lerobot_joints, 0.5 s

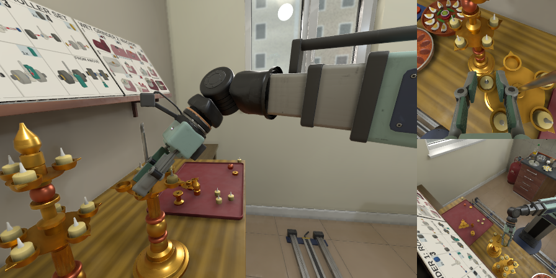R joints 29 94 37 35 43 -70 114, 661 -170 246, 64 38 -67, 51 -86 0, 31. Torso joints 694. Camera 474 121 403, 19 -95 -25, -98 -18 -6
{"j1.pos": 28.8, "j2.pos": 93.8, "j3.pos": 36.6, "j4.pos": 35.4, "j5.pos": 42.6, "j6.pos": -70.4, "j7.pos": 114.4, "grip.pos": 33, "t1.pos": 693.7}

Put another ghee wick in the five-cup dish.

{"j1.pos": 30.8, "j2.pos": 97.0, "j3.pos": 33.6, "j4.pos": 32.5, "j5.pos": 42.4, "j6.pos": -74.8, "j7.pos": 115.1, "grip.pos": 36, "t1.pos": 693.7}
